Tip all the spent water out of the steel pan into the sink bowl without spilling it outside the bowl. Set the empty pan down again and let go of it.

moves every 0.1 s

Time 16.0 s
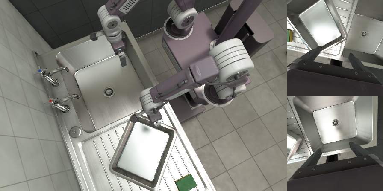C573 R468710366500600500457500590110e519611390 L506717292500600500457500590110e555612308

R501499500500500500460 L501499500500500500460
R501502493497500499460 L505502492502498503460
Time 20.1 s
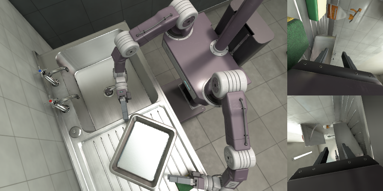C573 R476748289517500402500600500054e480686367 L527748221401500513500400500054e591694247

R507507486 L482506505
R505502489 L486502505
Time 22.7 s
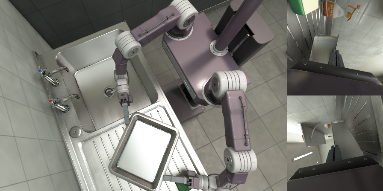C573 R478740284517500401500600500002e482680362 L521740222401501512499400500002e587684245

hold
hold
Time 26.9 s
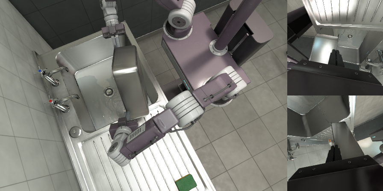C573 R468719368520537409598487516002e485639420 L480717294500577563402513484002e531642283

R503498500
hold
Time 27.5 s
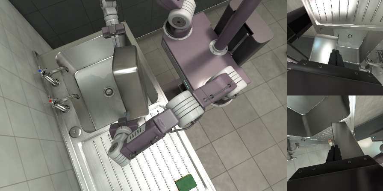C573 R468719368520538409598487516002e486639420 L480717294500577564402513484002e531642283

hold
hold
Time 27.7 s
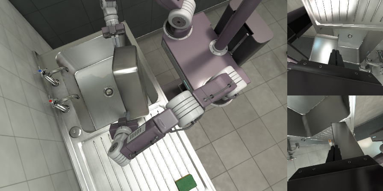C573 R468719368520538409598487516002e486639420 L480717294500577564402513484002e531642283

hold
hold
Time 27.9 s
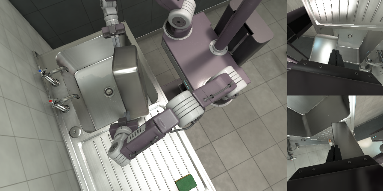C573 R468719368520538409598487516002e486639420 L480717294500577564402513484002e531642283

R502499500501499500500 L502498500501499500500
R502499499500499503500 L502498500501499503500
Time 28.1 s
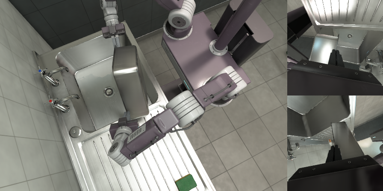C573 R468719368519538409598488516002e486639420 L480717294499577563402512484002e531642283

R502499498500499507500 L502498499500499507500
R502499498499499512500 L503498498499499512500
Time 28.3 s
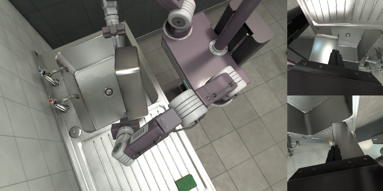C573 R467719368517538409599493516002e486638420 L480717293495578563402507484002e533639283

R502500497498499515500 L503498497498499516500
R502500496498499517500 L503498497498499517500
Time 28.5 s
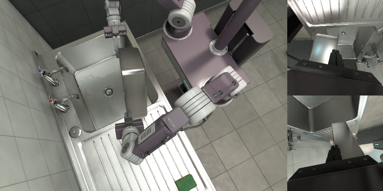C573 R467720367511538408598510516002e487637421 L480717293482577561402490484002e537634284

R502500496498499517500 L503499497498500516500
R501500496498499516500 L503499497498500516500
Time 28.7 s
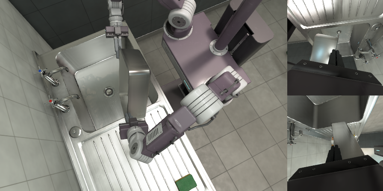C573 R467720366506537407596524515002e487636421 L480718292472576559404476485002e540630284

R501500496498499516500 L502499497498499516500
R501500495498499517500 L503499495499499517500
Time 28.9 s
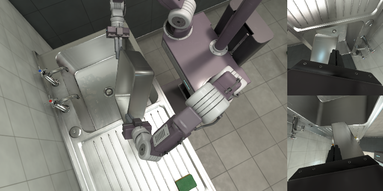C573 R467720366501535406592537515002e488637422 L480718291462573557408463485002e543628284

R502499492498499517500 L505499493498499517500
R502499487498498516500 L506499488499498516500
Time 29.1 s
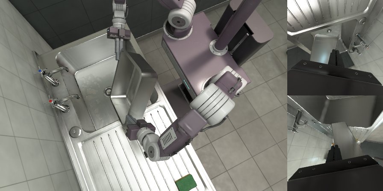C573 R467720363497533406586550514002e487637422 L481718289452568555414450486002e546627283

R501499482497497516500 L508499484499497516500
R500500476497496516500 L509500479498497516500
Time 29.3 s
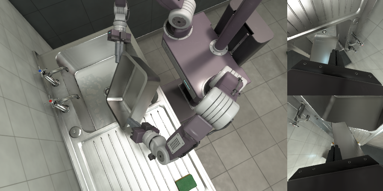C573 R466721359494530405578561515002e486638420 L482718285442562553422439485002e549627280

R501500472497496516500 L511500475498496516500
R502500469496495516500 L512501473498496516500
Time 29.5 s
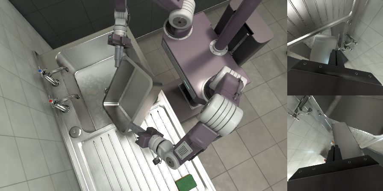C573 R466721353493527404569571515002e484639416 L484719279433555549431429485002e551628276

R502501467496495517500 L514501471497496516500
R502501464496494516500 L515502469497495516500
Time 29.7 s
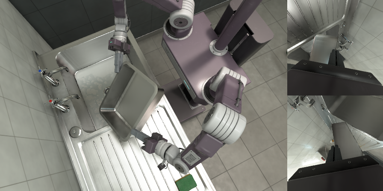C573 R466721345493523403558580515002e481642412 L487719272425547545441420486002e554631271

R502501462496494516500 L517503467497495516500
R504502461495494516500 L518503466496495516500
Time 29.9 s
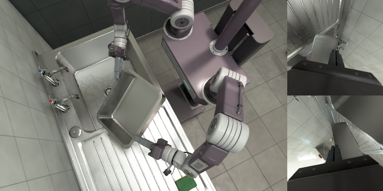C573 R466722336494519402547587514002e479645405 L490721265417539541452413486002e558636264

R505503460494493516500 L519504466496494516500
R506504460494493516500 L520505467496494516500
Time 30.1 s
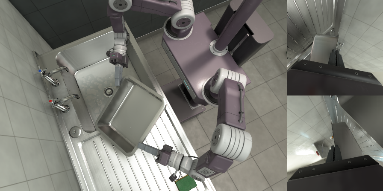C573 R467723327496514401535593512002e477649398 L494722257411529536464407488002e562642259

R507504460494493516500 L521506467495494516500
R509506459494493516500 L523508466495494516500
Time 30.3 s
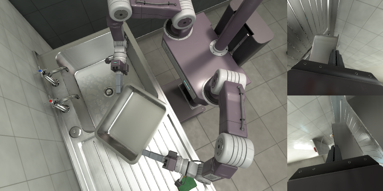C573 R468724321498511401526596510002e476654390 L497723251408522532474404490002e567649253

R511508457494493515500 L525510465494493515500
R513511455494492514500 L528513465494493514500
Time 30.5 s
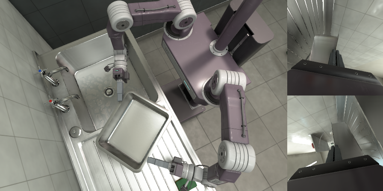C573 R470727308503505400511599505002e476659382 L504726241404510526488401495002e572658249

R514515454494492512500 L530516464495492512500
R516521456496492508500 L530521466496492508500
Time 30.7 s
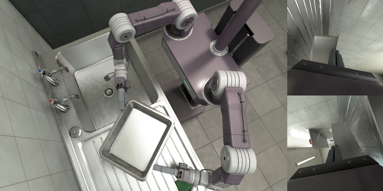C573 R473731298509501400503600501002e478666373 L511731233402503521497400499002e578668246

R516526460498492505500 L529526470498492504500
R514530469499494502500 L524531477499493502500
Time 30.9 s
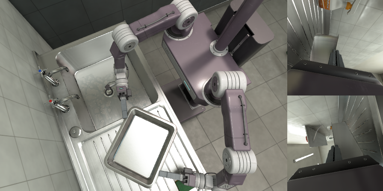C573 R475736291513500401500600500002e480674367 L516735227402501517499400500002e583678245

R511532478500495501500 L517533484500494501500
R506526488 L509527492
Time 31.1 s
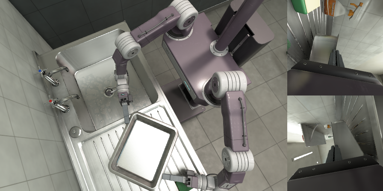C573 R478743286516500401500600500002e482682363 L520743223401500514500400500002e586687246

R503518496 L503518498
R502511500 L500510501
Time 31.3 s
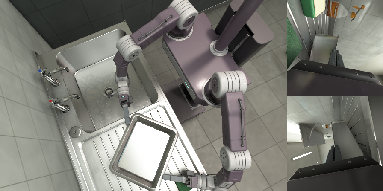C573 R478748284517500401500600500002e483687363 L521748222401500513500400500002e587693246

R502505501 L500505502
R502501501
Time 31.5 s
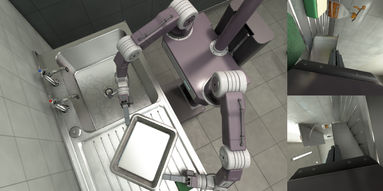C573 R478749284517500401500600500002e483688363 L521749222401500513500400500002e587694247

L499500502
hold
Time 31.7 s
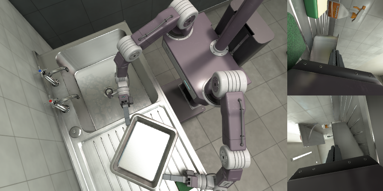C573 R478749284517500401500600500002e483689363 L521749222401500513500400500002e587695247

hold
R501502501500500500540 L498501501500499500540
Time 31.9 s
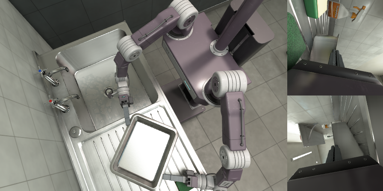C573 R478749284517500401500600500002e483689363 L521749222401500513500400500002e587695247

R501502501500500500540 L498501501500499500540
R501502501500500500540 L498501501500499500540
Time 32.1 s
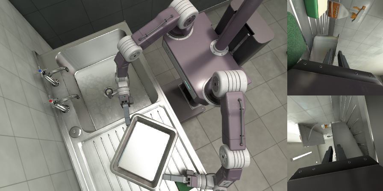C573 R479750284517500401500600500035e483689363 L521749222401500512500400500038e587695247

R500500501500500500534 L499500501500500500531
hold
